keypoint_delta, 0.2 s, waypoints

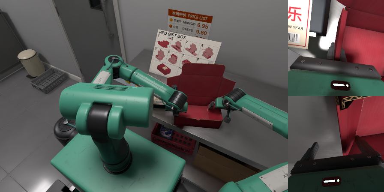R 391 782 623, 6 89 45, -99 0 14, 110. L 140 804 634, 7 90 42, 99 0 -15, 9. Base. Camera 828, -4 73 69, 100 5 0

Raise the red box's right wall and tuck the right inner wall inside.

R504506500502498499502500500 L499503497497498506506498505 B500500500
